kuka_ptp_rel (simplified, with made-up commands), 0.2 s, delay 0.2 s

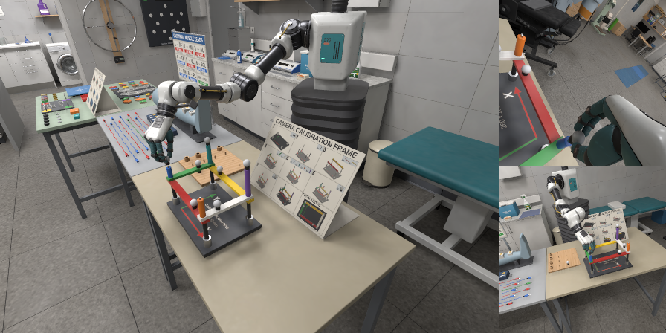R joints 52 22 52 22 -69 -14, 653 -432 1020, 0 0 -100, 100 0 0, 15, tips 15 31 124, 24 61 126, 6 61 125, -10 43 56, -22 42 51. Torso joints 449. Base. Camera 1278 183 1466, -77 -37 -52, -41 91 -4

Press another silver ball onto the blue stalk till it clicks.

PTP_REL {A1 -0.01, A2 -0.05, A3 -0.85, A4 0.08, A5 0.81, A6 -0.32}
GRIP(0.9)
